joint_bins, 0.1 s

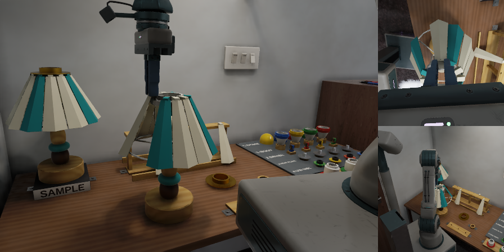R joints -40 17 11 107 -3 55 -51, 360 348 1083, 0 2 -100, 97 22 0, 11. Torso joints 569. Base. Camera -206 389 1157, 94 -21 -26, -21 -98 2

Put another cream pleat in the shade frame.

128 128 128 128 128 128 128 19 128 128 128 128
